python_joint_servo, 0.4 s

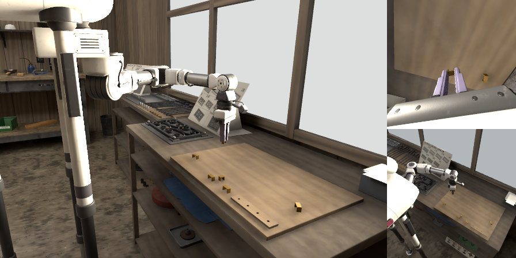R joints -41 90 90 115 89 89 -14, 668 -124 83, -1 -1 -100, -86 -50 1, 16. Torso joints 627. Base. Camera 34 -1001 434, 47 84 -28, 87 -49 1
arm.servo_j([-0.723, 1.575, 1.577, 2.005, 1.561, 1.560, -0.238])
arm.gripper.move(0.016)
torso.move(0.627)
base.move(0.000, 0.000, 0.000)

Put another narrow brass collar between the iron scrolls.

arm.servo_j([-0.990, 1.574, 1.572, 2.079, 1.559, 1.575, 0.105])
arm.gripper.move(0.000)
torso.move(0.626)
